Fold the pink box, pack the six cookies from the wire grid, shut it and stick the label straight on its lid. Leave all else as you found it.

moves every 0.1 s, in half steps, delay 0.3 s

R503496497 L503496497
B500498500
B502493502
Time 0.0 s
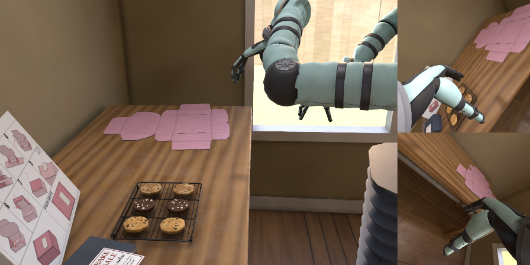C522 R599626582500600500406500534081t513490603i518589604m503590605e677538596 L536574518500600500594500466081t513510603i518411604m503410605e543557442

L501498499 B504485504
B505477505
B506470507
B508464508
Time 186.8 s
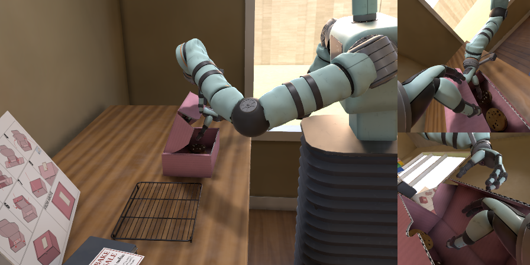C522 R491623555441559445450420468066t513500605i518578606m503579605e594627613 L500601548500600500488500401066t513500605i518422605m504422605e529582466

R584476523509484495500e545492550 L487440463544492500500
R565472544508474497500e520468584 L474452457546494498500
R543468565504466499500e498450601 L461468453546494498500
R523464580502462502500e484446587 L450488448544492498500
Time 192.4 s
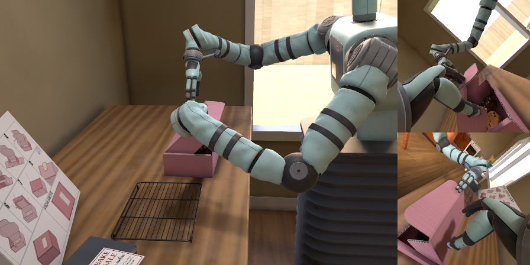C522 R494598567500600496478497402066t513500604i518579605m503578605e553580630 L501609526507581559490559420067t513500605i518421606m504420605e553611451

R454570472
R467566478501500504500 Lm499504500
R486560490
R499550496500500502500
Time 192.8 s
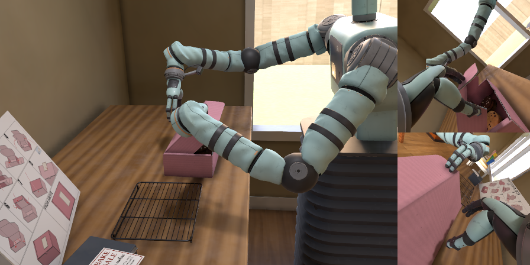C522 R477613559501600499477500403066t513500604i518579605m503578605e546580613 L501609526507581559490559420067t513500605i518421605m504420605e553611451

R504530499
Lm500504500
Lm500504500
hold
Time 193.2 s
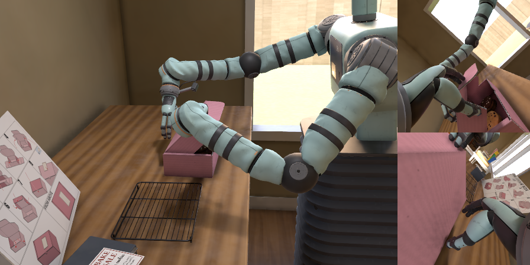C522 R474625557501600500477500403066t513500604i518579605m503578605e545582604 L501609526507581559490559420067t513500605i518421605m503420605e553611451

R504498501 L507496505496496501500m500505500
R508500501 L532488524482482500500e512508496
R512500500 L559480546470468500500e515508490
R510498501 L569488561467462498500e512508496
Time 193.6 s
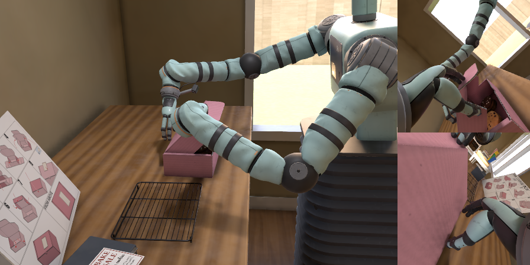C522 R474626556500600500477500403066t513500604i518579605m503578605e545582604 L501609526507581558490559420066t513500605i518421605m503421605e554611451

L561502562473462498500m500500501e506510513
Ri500499500 L532520542486476500500m500499500
L501534520
L485536510m500498500
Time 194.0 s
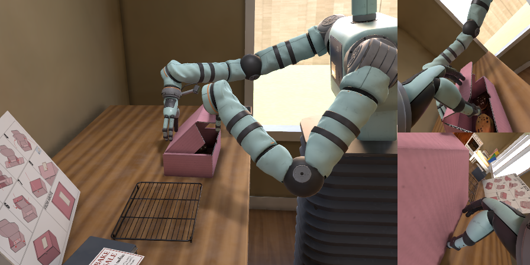C522 R475626556500600500477500403066t512500604i518579605m503578605e546584605 L512607536496591540511541409064t513500605i518421605m503425605e556613450

L478532505m500497500
R504496501 L478528505m500496501
R508496501 L482528504
R514494500t502500500i501500500 L492530501m498497501
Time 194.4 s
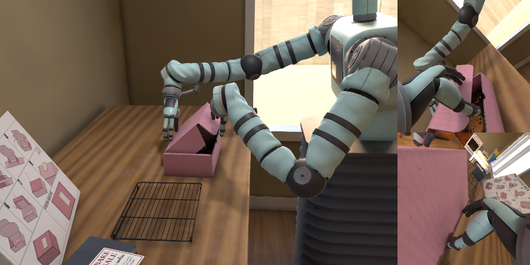C522 R475626556500600500477500403066t512500604i517578605m503578605e546584605 L512614540493593537517537409065t513500605i518421605m504424605e559616453

R522490497 L502532500
R528488496i502500500 L508534499m497498500
R532492496t504500501 L510530499
R530496498500500500500 L512526498e521514507
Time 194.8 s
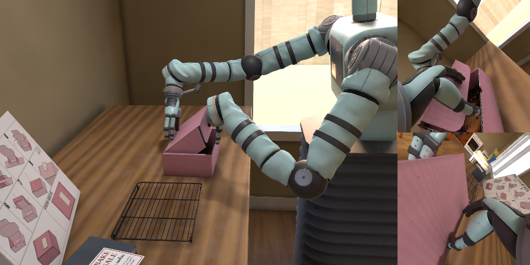C522 R477625556500600500477500403066t511500604i517579605m503578605e547584606 L509621540493593537517538409066t513500605i518421605m505421605e560618455

R528500496 L512522498
R524506497t505501501 L512520498
R520508497t506501500i502499501 L512516498
R514508498i503498501 L506508499m497499500
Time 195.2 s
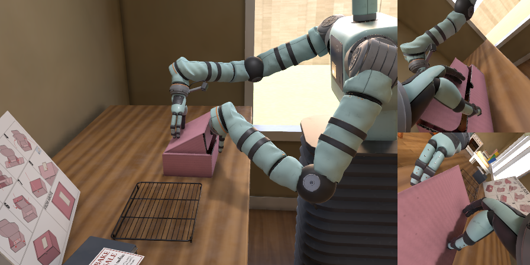C522 R482623555499600500477500403067t510499605i517580605m503578605e549587611 L511627540493593537517538409066t513500605i518421605m504421605e565621455

Rt507501500 L502500500
Rt507502500
Rt508502500i503497500
R508504499i503497500 Lm497497500
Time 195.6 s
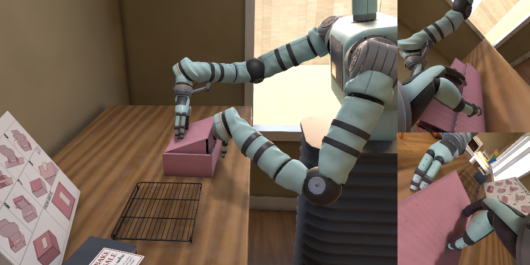C522 R485624555499600500477500403067t510499604i517580605m503578605e551589613 L514631540493593536517537409066t513500605i518421605m504422606e568622455

R520504499500502500500i503496500 Lm497497499
R532506498500506500500t508503501 L502492498
R528512500i503497501 L513476492502494498500
R518518500t509503501 L522460481501490496500m497495500
R514524498i503496501 L519456463499488496500
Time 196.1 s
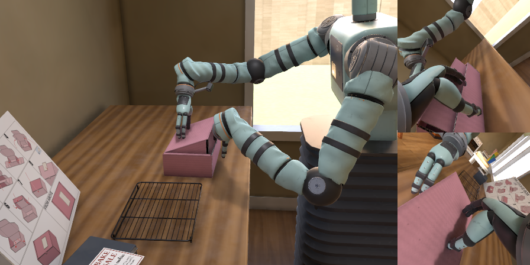C522 R486624555499600500476499403067t511499604i518579605m503578605e551590615 L514631540493593536516537409066t513500605i518421605m504423606e569622455

R512522498500500498500t508502501 L513460448499486494500e513492462
R508512499 L503470435501486494500m501500500
R510510499t501501500 L494480428501486496500m502502500
Rt499500500i499501500 L490482425499486496500
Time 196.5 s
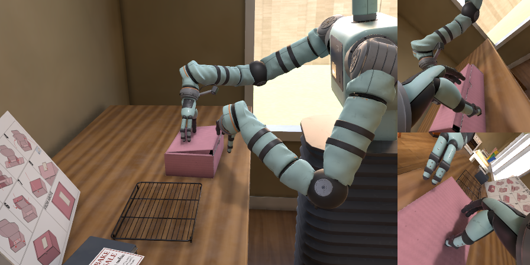C522 R490627554499600500474500403064t517501605i520577606m503578605e554593617 L518624534493593535524536410067t513500605i518421605m501419605e570621450

R504500501t498500499i498502499 L490484425499488494500e518480453
R499478508t495499499m501500500 L488484425499488494500e518480457
R497454519t495498499 L488486431499488496500e517480461
R502448540i499501500 L494490458500492498500e509486477
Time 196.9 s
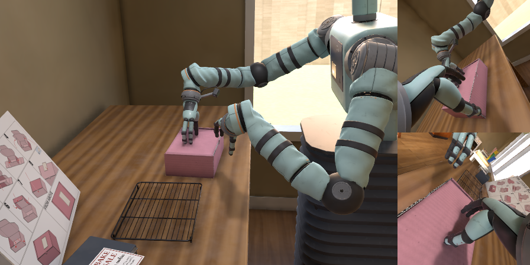C522 R491628554499600500474499403063t518502605i520576606m503578605e555594617 L516620518492593535534536413067t513500605i518421605m503421605e575618439

R506454560t498499500 Le501494494
R511466577 L502496502
R514476587
R514482589
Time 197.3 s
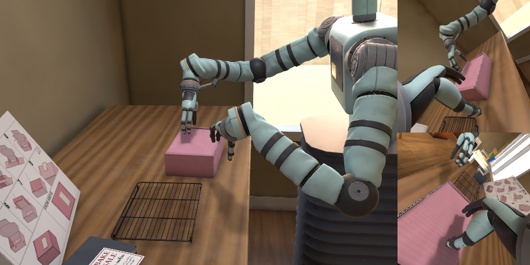C522 R490620560500600500474500403065t514500604i518578605m503578605e554591621 L514618506493593535541535416066t513500605i518421605m503421605e578615431

R515484583
R511488551
hold
hold
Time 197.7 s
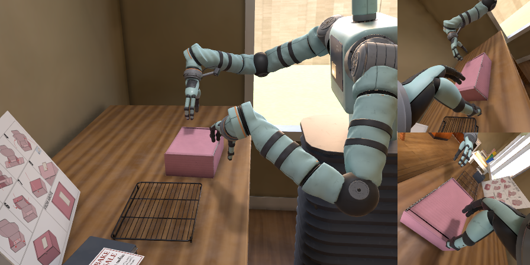C522 R493615579499600500474499403066t513500604i518578605m503578605e559588633 L514618506493594535541534416066t513500605i518421605m503421605e579614431

hold
B499504501
B497515503
L503498495500500500500 B493529505
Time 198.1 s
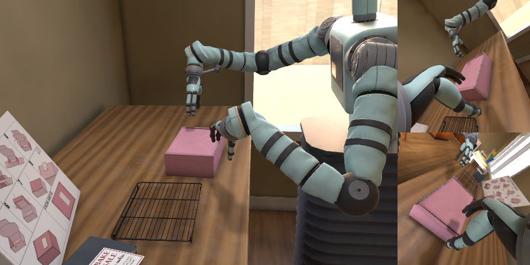C522 R494615583500600500474500403066t513500604i518578605m503578605e561587636 L514618506493594535541534416066t513500605i518421605m503421605e579614431

R502494488 B490541508
B487549510
B486553510
B487552510
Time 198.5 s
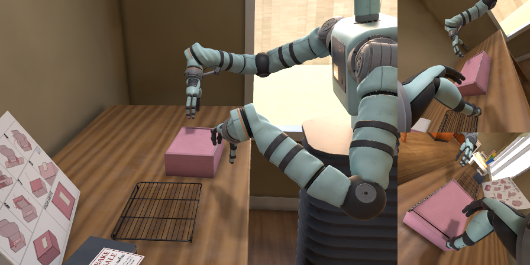C522 R494615574500600499475499403066t513500604i518578605m503578605e561587629 L515618497492594534542534416066t513500605i518421605m503421605e580614424

B489545509
B492534506
B496520504
hold
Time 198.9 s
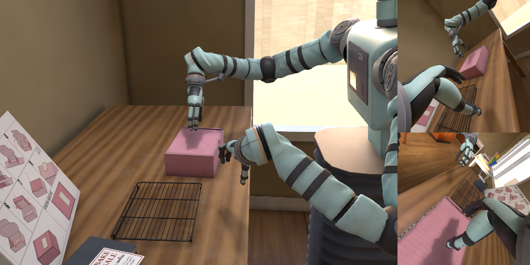C522 R496614544500600500478500402066t513500604i518578605m503578605e561587605 L519618468491593534545535418066t513500605i518421605m503421605e586614400

hold
hold
hold
hold
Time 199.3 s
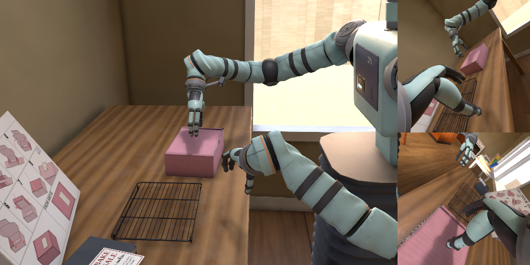C522 R496615536500600500479500402066t513500604i518578605m503578605e561587594 L520618460491593534546535418066t513500605i518421605m503421605e588614390

hold
hold
hold
hold
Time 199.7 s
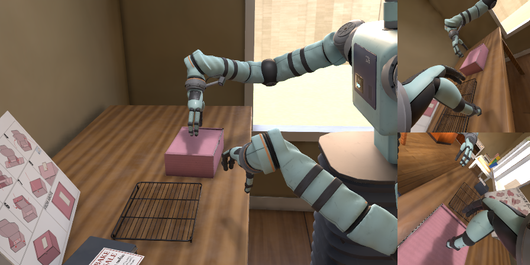C522 R496615537500600500479500402066t513500604i518578605m503578605e561587594 L520618461491594534546534418066t513500605i518421605m503421605e589614390

hold
R501498538500504500500t500506500i500494500m500495500 L477504462507494507500t500497500i500507501m500505500
R499498576500508500500t500512500i500488500m500489500 L451510422515488515500t500491500i500512501m500511500
R498498589500508500500t500513500i500487500m500488500 L444512410517486517500t500490500i500513500m500512500e529516510
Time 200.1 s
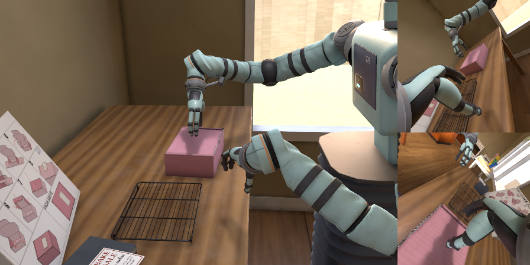C522 R496615537500600500479500402066t513500604i518578605m503578605e561587594 L520618461491594534546534418066t513500605i518421605m503421605e588614390

R498498591500508500500t500512500i500487500m500488500 L444514410517484517500t500490500i500510500m500512500e518520519
R498498591500508500500t500511500i500490500m500489500 L442514411518482519500t500491500i500510500m500512500e510520521
R498500591502508500500t500508499i500495499m500498499 L442514409518480521500t500491500i500505500m500505500e500518526
R496498589502508500500t500499500i500499500m500499500 L444514408520480522500t500491500i500505500m500505500
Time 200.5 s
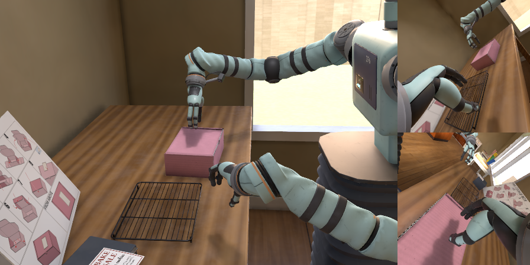C522 R495615552500600500474499403043t513511604i518566605m503568605e565586600 L509620446479588543548547426047t513492605i518433606m503431605e593616390

R498498589500510500500t500502500i500499500m500497500 L444516408522478522500t500492498i500508498m500504499
R498500589500510500500t500509498i500494499 L442516411524476524500t500499500i500502500m500503500
R497498583502508500500t502525493i499484496m500491498 L442516411526476526500t500495499i500503499m500502499
R500498550t500499500i500501500m500499500 L442516411524476524500t501485496i500508498m500505499
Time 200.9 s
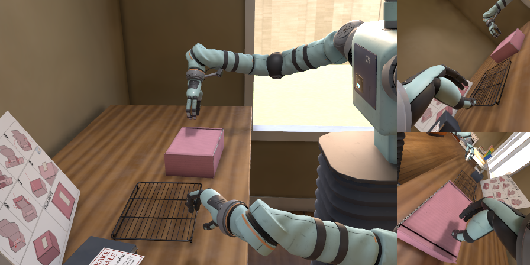C522 R494615570500600500469500405029t513519604i518559605m503562605e569583606 L497623429463578550549563439031t513483605i518440606m503439605e594620395

R501498516t500508498i500495499m500496499 L443516415520478522500t500499500i500498500m500499500
Rt499488503i501508502m500503501 L440520435515484517500t500504501i500496501
Rt499492502 L440520459511488511500
L462510481504492506500
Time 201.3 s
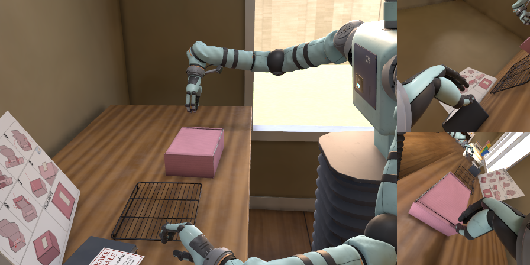C522 R494616586500600500464500407007t514533601i517550603m504555604e571581609 L484627409442559556545581461018t513475604i518446604m503444605e585620401

hold
hold
hold
hold
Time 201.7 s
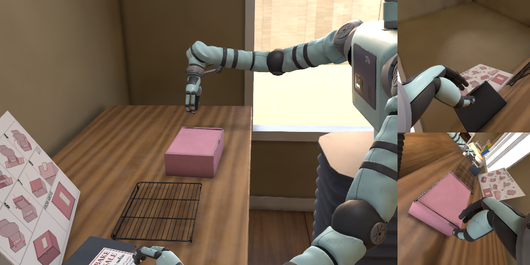C522 R493616586500600500464500407024t512521604i518557605m503558605e571581609 L472631399432547556539588473024t513479604i518442605m503442605e569613402

hold
L486498505
L475498510
L473498510
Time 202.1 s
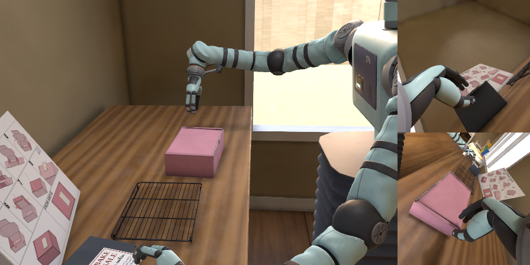C522 R494616586500600500464500407025t512521604i518558605m503558605e571581609 L472630399432548555540588473025t513479605i518442605m503442605e570613402

L475496510
L487496507
hold
hold
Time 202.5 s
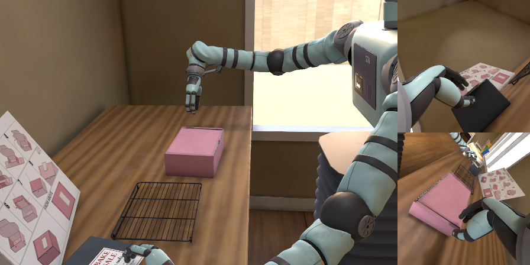C522 R493616586500600500464500407025t512521604i518558605m503558605e571581609 L467631401432548555539588473025t513479605i518442605m503442605e564609403

hold
hold
hold
hold
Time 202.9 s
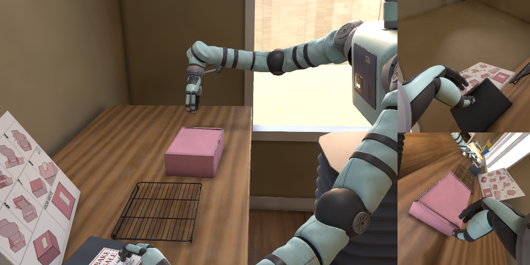C522 R493616586500600500464500407025t512521604i518558605m503558605e571581609 L465631401432548555540588473025t513479605i518442605m503442605e562607403

L504494502
hold
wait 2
Lt500494500i500505500m500505500
hold
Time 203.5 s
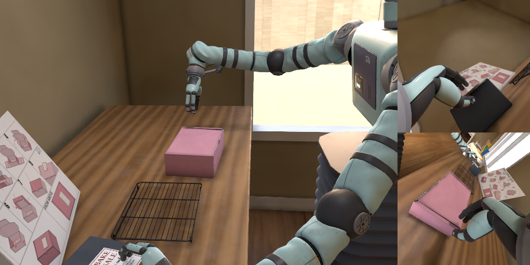C522 R493616586500600500464500407025t512521604i518558605m503558605e571581609 L465631402432548555540588473025t513479605i518442605m503442605e562608403

Li500505500
Lt500495500i500505500m500505500
Lt500496500i500505500m500505500
Lt500496500i500505500m500505500
Lt500495500i500506500m500505500
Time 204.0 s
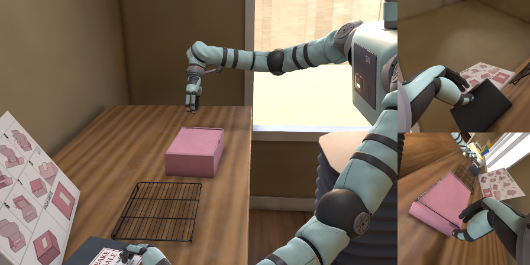C522 R493616586500600500464500407025t512521604i518558605m503558605e571581609 L465631402432548555540588473014t513474605i518447605m503446605e562608403

Lt499495500i500506500m500505500
Lt499495500i500506500m500505500
Lt500498500i500502499m500505500
Lt501486494i499511495m501504497
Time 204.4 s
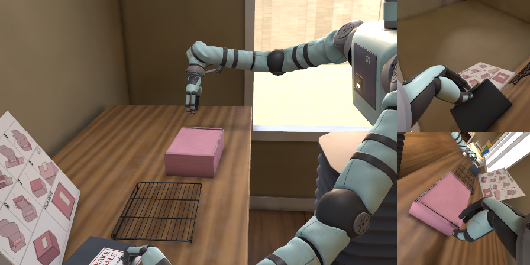C522 R493616586500600500464500407025t512521604i518558605m503558605e571581609 L465631402432548555540588473005t513469605i518453606m503452605e562608403

Lt504472485i498520490m501508495
Lt506464476i497526484m501512491
Lt505466478
L504500500500500500500i497527484m500513493
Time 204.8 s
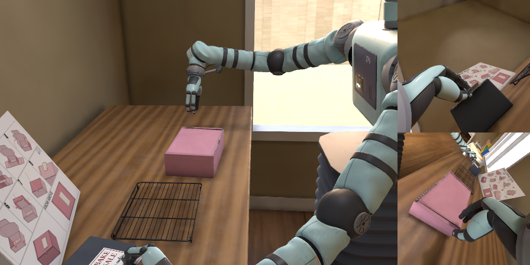C522 R494616586500600500464500407025t512521604i518558605m503558605e571581609 L465630402432548555539588473000t513466605i518455606m503455606e562608403

Li497526485
hold
hold
hold
